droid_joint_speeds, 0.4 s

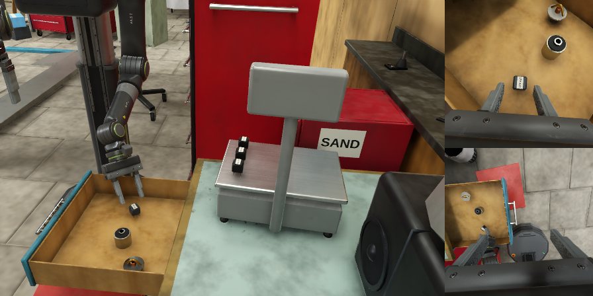R joints 61 -21 58 -5 -116 28, 596 61 444, 0 0 -100, 0 -100 0, 110. L joints -2 -2 71 -32 -47 -123, 444 294 60, 42 35 -84, 64 -76 0, 51. Torso joints 820. Camera 1263 631 754, -86 -6 -51, -9 100 3

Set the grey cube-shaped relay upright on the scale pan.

[0.00, 0.00, -0.01, 0.00, 0.00, 0.00, 0.00, 0.04, 0.03, -0.10, 0.01, 0.05, 0.02, 0.54, 0.000]
